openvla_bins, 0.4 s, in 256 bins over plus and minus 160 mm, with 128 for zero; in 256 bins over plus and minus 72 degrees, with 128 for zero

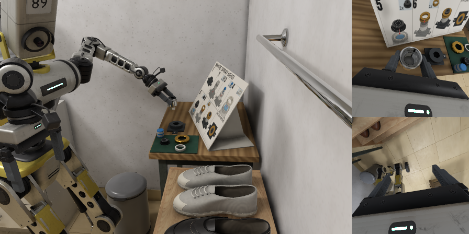R -295 114 597, 4 92 39, -31 39 -87, 110. L -20 -83 1372, 74 67 0, -35 39 -85, 51. Base. Camera 1378, -4 -92 -39

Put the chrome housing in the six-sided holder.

128 128 128 128 128 128 255 129 146 99 128 128 128 95 128 128 128
